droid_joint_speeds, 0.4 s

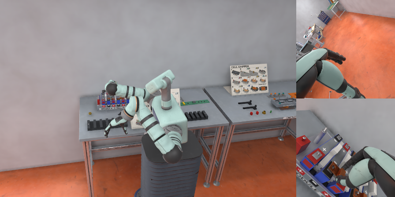R joints 113 22 127 109 -78 -34 -12, 351 -612 121, 0 -2 -100, -2 -100 2, 7, tips 12 25 104, 13 52 105, 6 37 53. L joints 115 95 -54 109 145 -124 89, 399 300 456, 0 0 -100, -100 0 0, 81, tips 13 10 103, 18 -89 104, 3 -90 105. Torso joints 243. Base. Camera 496 1310 1287, -21 -83 -52, -97 22 4

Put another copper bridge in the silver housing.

[-0.02, 0.00, 0.02, 0.00, 0.05, 0.01, -0.04, 1.00, 0.000, 0.000, 0.000, 0.000, 0.000, 0.000, 0.000, 0.000, 0.000, 0.00, 0.00, 0.00, 0.00, 0.00, 0.00, 0.00, 0.00, 0.000, 0.000, 0.000, 0.000, 0.000, 0.000, 0.000, 0.000, 0.000, 0.000, 0.000, 0.000, 0.000]
